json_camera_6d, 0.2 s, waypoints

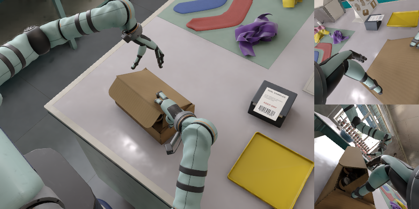R 19 23 949, -19 13 97, -45 -89 3, 81, tips 13 -10 103, 17 78 106, 4 90 105. L -34 -132 1040, -9 85 51, -93 11 -34, 81, tips 13 10 103, 18 -87 105, 4 -90 105. Base. Camera 924, -6 -57 -82
{"right": {"position": [0.019, 0.023, 0.949], "rotation": [-0.872, 0.431, -0.233, -0.450, -0.892, 0.032], "gripper": 0.081, "thumb": [0.013, -0.010, 0.103], "index": [0.017, 0.078, 0.106], "middle": [0.004, 0.090, 0.105]}, "left": {"position": [-0.034, -0.132, 1.040], "rotation": [0.352, 0.508, -0.786, -0.932, 0.112, -0.344], "gripper": 0.081, "thumb": [0.013, 0.010, 0.103], "index": [0.018, -0.087, 0.105], "middle": [0.004, -0.090, 0.105]}, "base": [0.000, 0.000, 0.000]}

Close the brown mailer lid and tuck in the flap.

{"right": {"position": [0.018, 0.026, 0.948], "rotation": [-0.881, 0.416, -0.226, -0.440, -0.895, 0.069], "gripper": 0.079, "thumb": [0.013, -0.010, 0.104], "index": [0.017, 0.074, 0.107], "middle": [0.004, 0.090, 0.105]}, "left": {"position": [-0.013, -0.114, 1.050], "rotation": [0.567, 0.344, -0.749, -0.816, 0.110, -0.567], "gripper": 0.081, "thumb": [0.014, 0.010, 0.103], "index": [0.017, -0.089, 0.104], "middle": [0.004, -0.090, 0.105]}, "base": [0.000, 0.000, -0.001]}
